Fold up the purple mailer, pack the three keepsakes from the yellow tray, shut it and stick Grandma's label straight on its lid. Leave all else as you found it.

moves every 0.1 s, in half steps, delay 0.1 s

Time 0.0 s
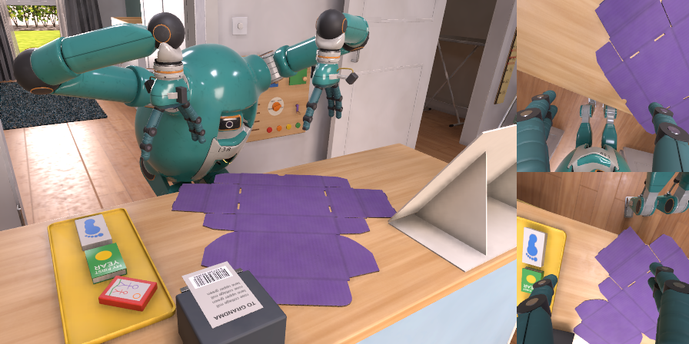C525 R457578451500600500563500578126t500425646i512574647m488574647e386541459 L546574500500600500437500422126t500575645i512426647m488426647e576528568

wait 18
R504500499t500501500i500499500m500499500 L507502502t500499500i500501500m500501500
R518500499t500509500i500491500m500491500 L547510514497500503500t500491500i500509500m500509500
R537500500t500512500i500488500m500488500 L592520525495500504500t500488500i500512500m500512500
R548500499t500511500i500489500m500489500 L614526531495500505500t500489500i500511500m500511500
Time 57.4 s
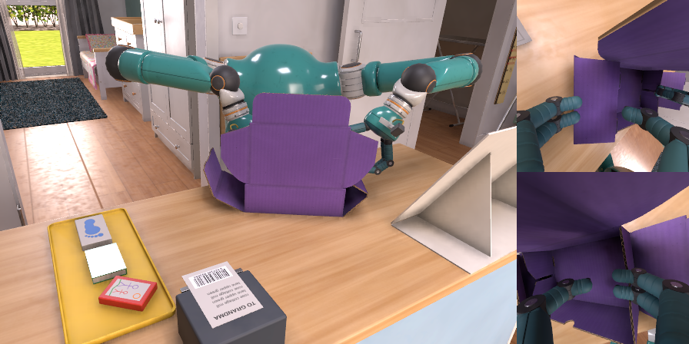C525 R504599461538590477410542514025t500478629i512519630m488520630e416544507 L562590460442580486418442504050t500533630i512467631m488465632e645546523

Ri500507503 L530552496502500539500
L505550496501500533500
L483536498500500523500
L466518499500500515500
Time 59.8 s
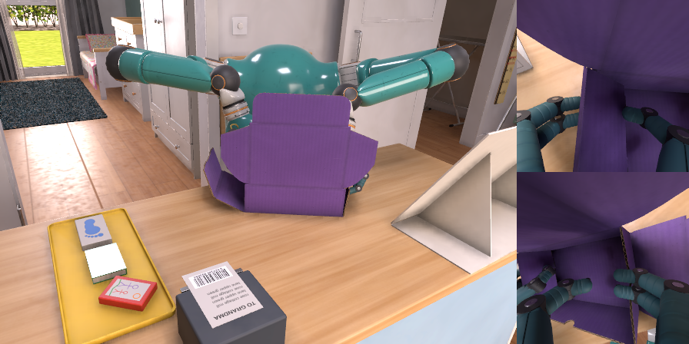C525 R505599461538590477410541514026t500478629i512521631m488521631e416544507 L549606452487584448401488505048t500533630i512468631m488468631e625538506

hold
L498502501
hold
hold
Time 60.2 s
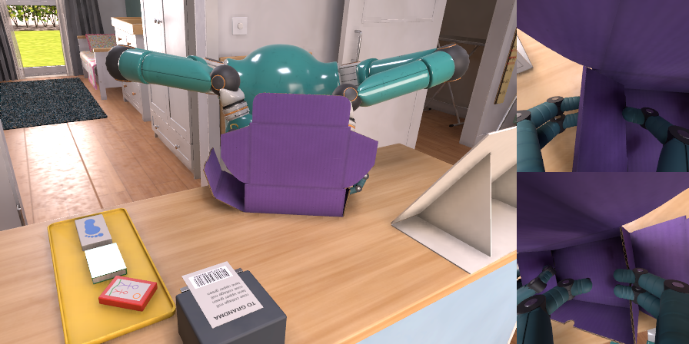C525 R505599461538590477410541514026t500478629i512521631m488521631e416544507 L549606453487584448401488505048t500533629i512468631m488468631e625538506

L500504494495500497500t500499501m500501500
L502508491490500494500t500496501m500501500
Ri500506504 L505510488488498495500t500497500i500503499m500502499
L507510488488498495500t500493498i500507498m500507498
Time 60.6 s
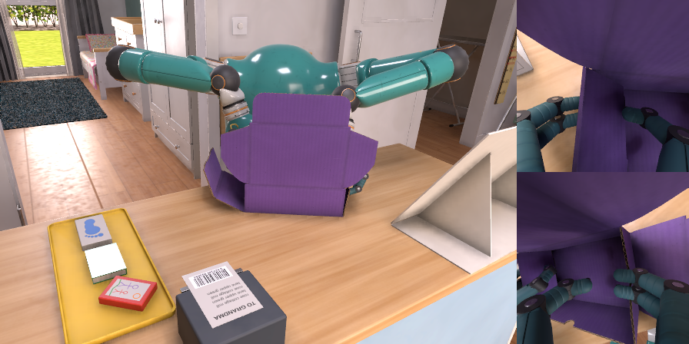C525 R504599461538590477410541514026t500478629i512521631m488521631e416544507 L549606452489582445401490505047t500532629i512468631m488468631e625538505

L507510488488498493500t500497499i500504499m500504499
L508508490488500493500t500497499i500504500m500503500
L509508494488500493500t500498500m500502500
Rm500504501 L509508495490498494500
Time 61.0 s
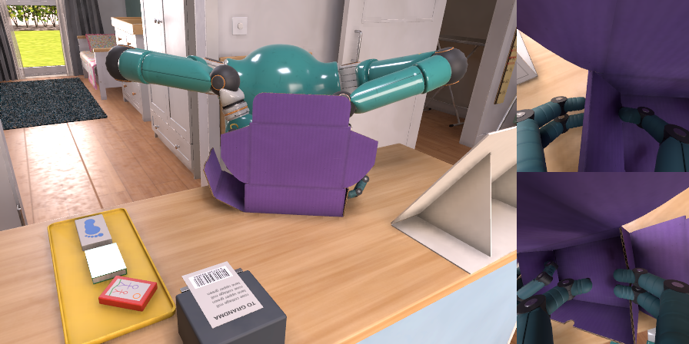C525 R504599461538590477410541514026t500478629i512521631m488521631e416544507 L551608450493577437400495505039t500528628i512473629m488473630e624540504

R500518500 L508508498494500493500t500498500i500502500
R500516500 L508508498498500494500t500497500i500502500m500502500
R500514500m500504502 L508508498t500496500i500503500m500503500
R500512500 L507506496499500498500t500496499i500503500
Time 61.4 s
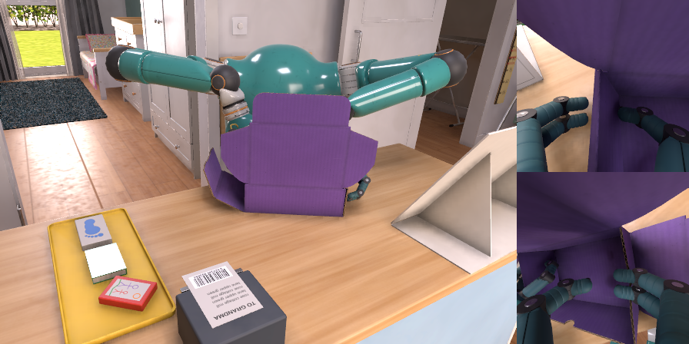C525 R504599461538590477410541514026t500478629i512521631m488521630e416544507 L552609449496574433400499505035t500527629i512475630m488475630e623541504

Ri500506504 L503506497t500496499i500503500m500503500
L501504498t500495498i500503499m500504499e498492501
Lt500495499i500504499m500504499e498494501
Lt500495499i500504499m500504499
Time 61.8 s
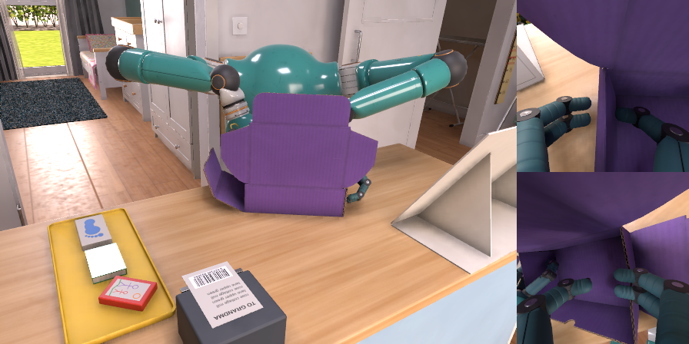C525 R505599461538590477410542514027t500478629i512522632m488522631e416544507 L553610449497574433400500505028t500523628i512478629m488478629e623541504

R499502498500500500500i500505502m500502501 Lt500494498i500504499m500504499
Lt500494498i500504499m500504499
Ri500504501 Lt500494498i500504499m500504499
L500500500t500494498i500505499m500504499
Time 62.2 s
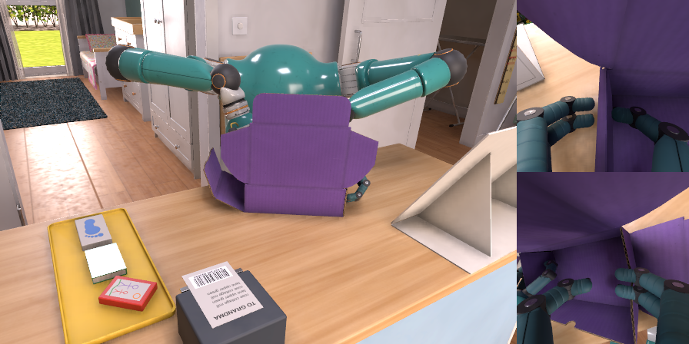C525 R505598460537590477410541514028t500478629i512524633m488523631e416544507 L553610449497574433400500505019t500519627i512483628m488483628e623540504

Ri500502500m500500501 Lt500494498i500505499m500505499
Ri500501500 Lt500493497i500505499m500505499
R501506502m500499500 L502502499t500493497i500505499m500505499
R501512502501500498500i500501500 L504504499t500492497i500506499m500505499
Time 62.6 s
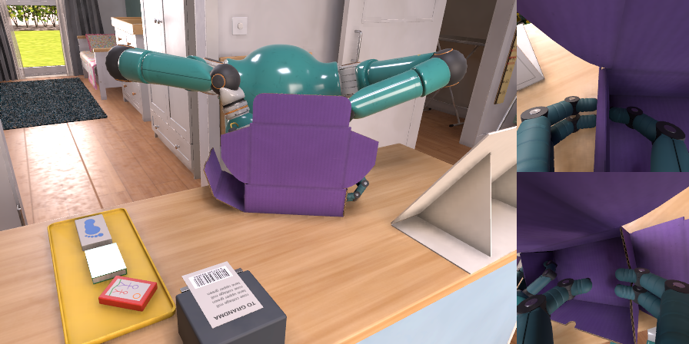C525 R505598460538590477410541514028t500478629i512524632m488522632e416544507 L553610449497574433400500505011t500515627i512487628m488487627e623540504

R499516502503500497500i500500499 L504508499t500492496i500506499m500506499
R499516502 L504510499t500491496i500507499m500506499
Ri500501501m500503501 L504512499t500490495i500507498m500507498
L501514498t500490495i500508497
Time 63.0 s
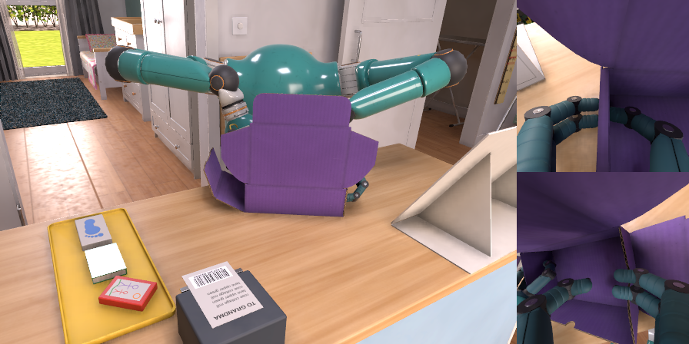C525 R504599460539590478410542514025t500478629i512521630m488519630e416545507 L553610449497574433400500505007t500513627i512489628m488489628e624541504

Rm500505502 L501514498t500489495i500508497m500508498
Ri500502502 L502514499t500489494i500509496m500508497
Rm500506503 L502516499m500509497
Rm500507503
Ri500503502 Lt500488493i500510495m500510496
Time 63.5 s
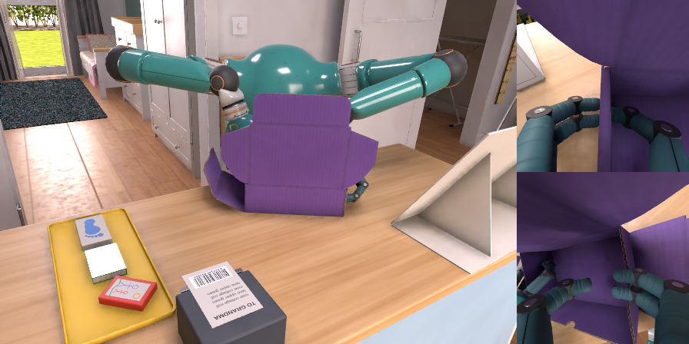C525 R504599460538590478410542514024t500478629i512520630m488518629e416545507 L554610449497574433400500505005t500511627i512490628m488490628e624541504

Rm500507503
Ri500503502m500508503
L499518498t500490495i500509497m500508497
Ri500503503m500508504 L499522498t500492496i500507497m500506498
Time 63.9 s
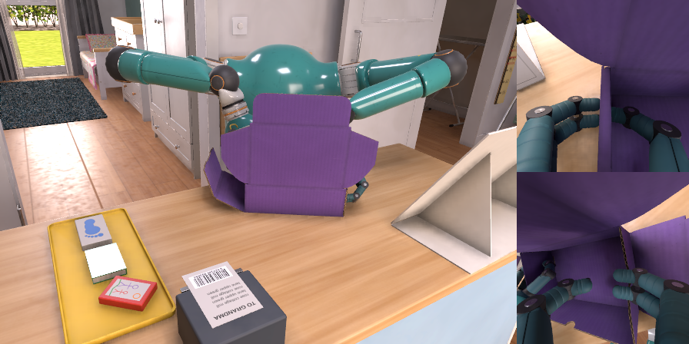C525 R504599460538590478410542514025t500478629i512521630m488520630e416545507 L554610449497574433400500505005t500511627i512490628m488490628e624541504

L501526498t500493497i500506498
Ri500502502 L501530498t500494497i500505499m500505499
L502534499t500494498m500504499
Rm500507503 L502536499t500495498i500504499
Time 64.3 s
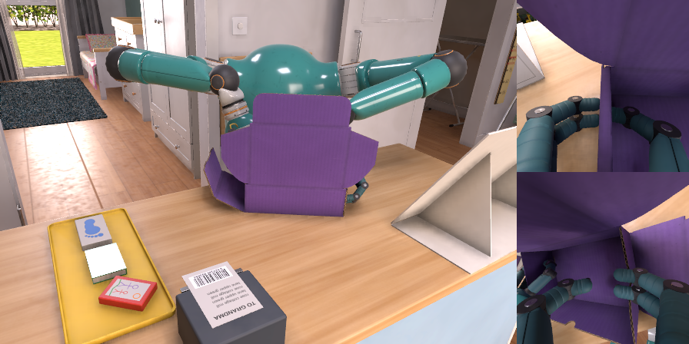C525 R504599460538590478410542514026t500478629i512521632m488521631e416545507 L554611449497574433400500505005t500511627i512490629m488490629e624541504

Ri500502501 L502536499500500500500m500504499
hold
L501532498t500496499m500504499
hold
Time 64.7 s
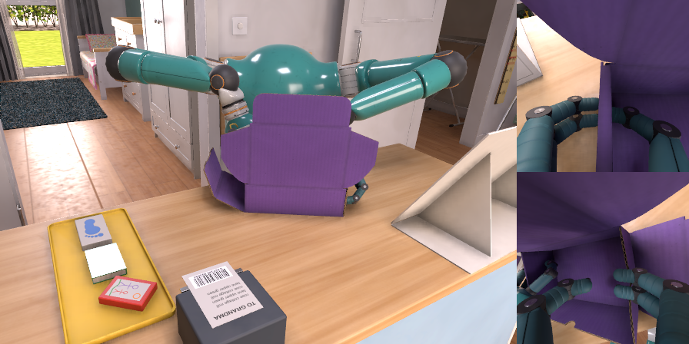C525 R504599460538590478410542514026t500478629i512521631m488521631e416545507 L554612449496576435400499505005t500511627i512489629m488489629e624542504

Ri500502500 Li500504499
L501526498t500498499i500503499m500502499
L501514498t500499500i500501500m500501500
L501502498t500501500i500499500m500499500
L501496498t500503500i500497500m500498500
